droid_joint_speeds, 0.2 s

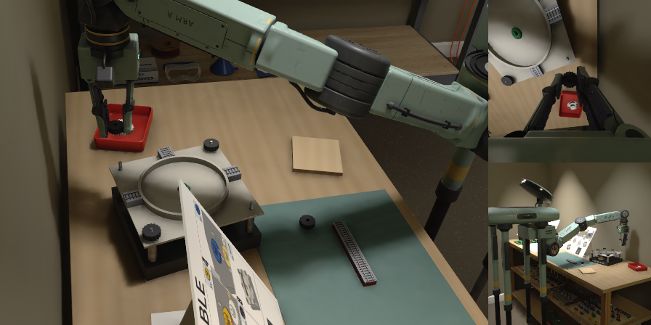R joints -17 116 96 50 66 101 -115, 857 -107 168, 0 0 -100, 99 -16 0, 24. Torso joints 578. Base. Camera 880 662 703, -24 -74 -63, -96 25 7

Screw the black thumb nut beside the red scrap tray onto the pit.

[-0.07, 0.08, 0.10, -0.05, -0.12, 0.04, -1.22, 1.00, 0.000, 0.000, 0.000, 0.00]
